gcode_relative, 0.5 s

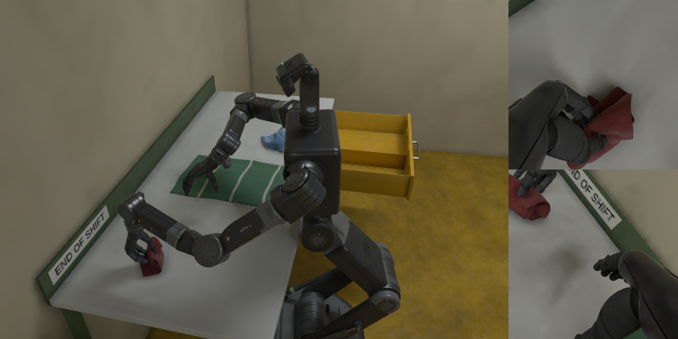R 409 -97 930, 8 2 -100, 96 26 9, 96, tips 15 -12 123, 21 106 124, 4 106 125, -12 106 122, -28 104 102. L 548 165 849, -54 -7 -84, -83 -10 55, 8, tips 16 -34 125, 21 -56 125, 4 -57 124, -13 -53 122, -28 -53 109. Base. Camera 36 1232 1932, 10 -82 -56, -99 -9 -5

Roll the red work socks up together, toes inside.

T1 G91 G1 X-0.4 Y-0.2 Z0.2
T2 G91 G1 X12.0 Y2.2 Z-6.9 A-0.4 B4.1 C0.4 S0.0
